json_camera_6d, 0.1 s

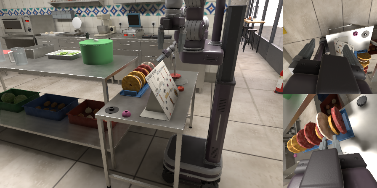R 165 -322 1801, -74 63 25, 39 10 91, 20. L 126 -203 823, -3 94 33, -75 -24 62, 94. Base. Camera 1328, -3 -91 -41
{"right": {"position": [0.165, -0.322, 1.801], "rotation": [-0.551, -0.770, 0.322, 0.395, 0.099, 0.913], "gripper": 0.020}, "left": {"position": [0.126, -0.203, 0.823], "rotation": [-0.666, 0.228, -0.711, -0.746, -0.244, 0.620], "gripper": 0.094}, "base": [0.000, 0.000, 0.000]}

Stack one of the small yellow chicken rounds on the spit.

{"right": {"position": [0.121, -0.318, 1.771], "rotation": [-0.676, -0.714, 0.185, 0.395, -0.139, 0.908], "gripper": 0.020}, "left": {"position": [0.126, -0.203, 0.823], "rotation": [-0.666, 0.229, -0.710, -0.746, -0.246, 0.620], "gripper": 0.094}, "base": [0.000, 0.000, 0.000]}
